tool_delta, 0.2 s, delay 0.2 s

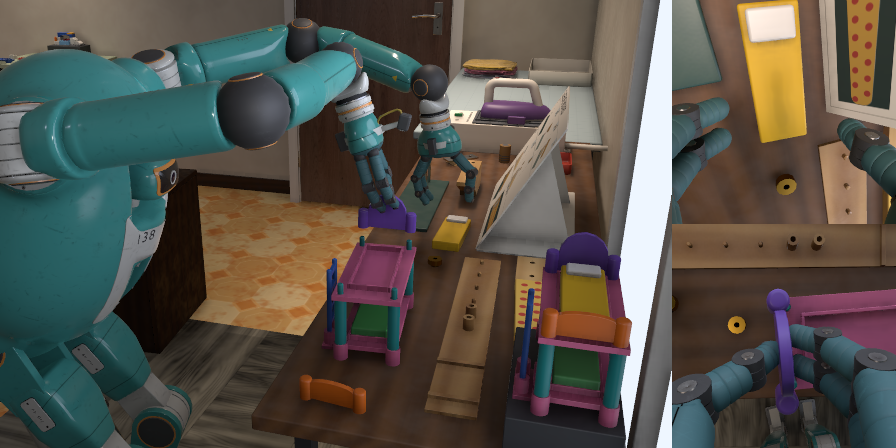R 83 410 1122, 34 93 -15, -25 -7 -97, 1, tips 0 -9 144, 12 9 146, -12 9 146. L 226 499 1394, 20 98 -3, 86 -19 -48, 74, tips 0 46 146, 12 -45 146, -12 -45 146. Base. Camera 599, 0 37 93, 100 1 0

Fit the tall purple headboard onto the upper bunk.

R500500500500500500499t500535474i500469481m500470482 L520504523521495484501t500500500i500500500m500500500 B500500500
